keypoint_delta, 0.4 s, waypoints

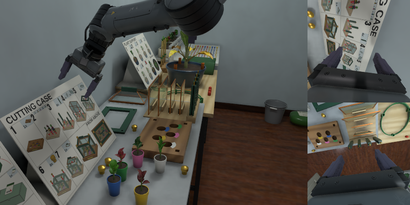R 183 196 1255, 0 100 0, 23 0 97, 94. L -254 295 861, -51 85 15, -82 -53 20, 94. Base. Camera 571, 1 38 93, 100 -3 0

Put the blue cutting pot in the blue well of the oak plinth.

R499500500500500501500499501 L521489483536517555516502487 B500500500
